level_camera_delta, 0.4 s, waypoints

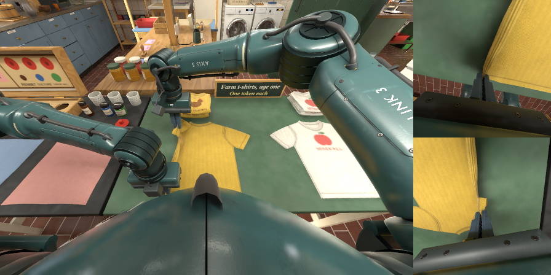R -106 354 359, -1 100 0, -100 -1 -3, 3. L -121 410 144, 0 100 0, 100 0 2, 3. Base. Head 0 50. Camera 457, 0 77 64, 100 0 0

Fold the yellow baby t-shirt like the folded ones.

R473510500500487500497 L488508499500500500502 B500500500
